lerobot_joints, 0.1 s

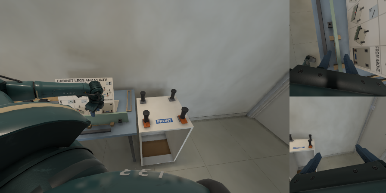R joints -32 8 81 138 110 -73 113, 245 -425 1066, 96 24 -12, 26 -89 38, 110. L joints 74 97 -97 112 -114 81 131, 281 544 861, -11 33 -94, 94 33 0, 40. Torso joints 395. Base. Head 33 39. Camera 101 47 1334, 65 42 -63, 54 -84 0
{"right_j1.pos": -31.7, "right_j2.pos": 7.6, "right_j3.pos": 81.1, "right_j4.pos": 137.6, "right_j5.pos": 109.9, "right_j6.pos": -73.0, "right_j7.pos": 113.3, "right_grip.pos": 100, "left_j1.pos": 74.0, "left_j2.pos": 96.5, "left_j3.pos": -97.3, "left_j4.pos": 112.5, "left_j5.pos": -113.9, "left_j6.pos": 80.8, "left_j7.pos": 131.0, "left_grip.pos": 37, "t1.pos": 394.6, "forward.pos": 0.0, "left.pos": 0.0, "turn_left.pos": 0.0, "pan.pos": 33.0, "tilt.pos": 39.1}

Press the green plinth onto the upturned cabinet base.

{"right_j1.pos": -31.7, "right_j2.pos": 7.6, "right_j3.pos": 81.1, "right_j4.pos": 137.6, "right_j5.pos": 109.8, "right_j6.pos": -73.0, "right_j7.pos": 113.3, "right_grip.pos": 100, "left_j1.pos": 73.4, "left_j2.pos": 95.6, "left_j3.pos": -96.9, "left_j4.pos": 107.7, "left_j5.pos": -110.6, "left_j6.pos": 82.8, "left_j7.pos": 139.2, "left_grip.pos": 37, "t1.pos": 394.6, "forward.pos": 0.0, "left.pos": 0.1, "turn_left.pos": 0.0, "pan.pos": 33.0, "tilt.pos": 39.1}
